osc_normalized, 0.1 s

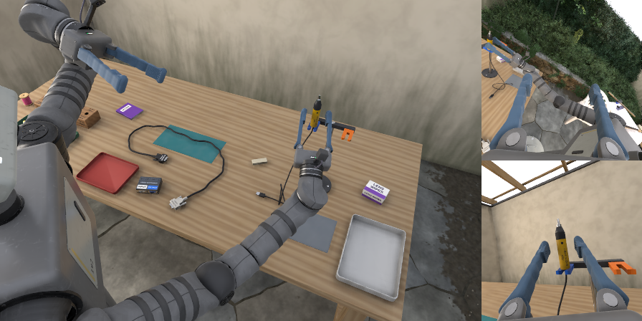R 762 180 342, 48 78 41, 85 -52 0, 54. L 303 166 588, 61 -73 -30, -61 -68 41, 124. Camera 269 -453 961, 26 64 -72, 93 -38 0

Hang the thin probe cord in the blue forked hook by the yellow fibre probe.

[-0.042, -0.066, 0.010, 0.000, 0.000, 0.000, 0.13, 0.000, 0.000, 0.000, 0.000, 0.000, 0.000, -1.00]
